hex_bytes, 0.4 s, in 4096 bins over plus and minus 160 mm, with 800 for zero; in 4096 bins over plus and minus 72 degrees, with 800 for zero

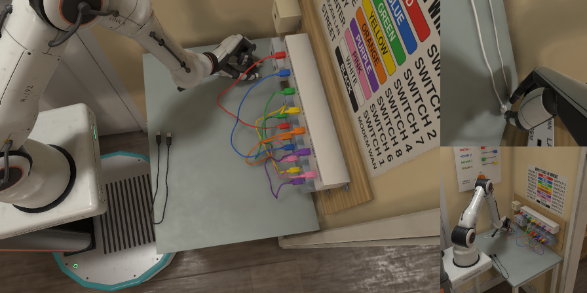R 95 887 579, 77 63 -7, 7 3 100, 8, tips 21 45 176, 23 88 179, 8 62 105, -14 57 94, -30 55 85. Camera 920, -1 95 32, 100 1 0

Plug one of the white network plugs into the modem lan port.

7DF82B85380C801808F198008008007ED7F27F3800800800800800800800800800
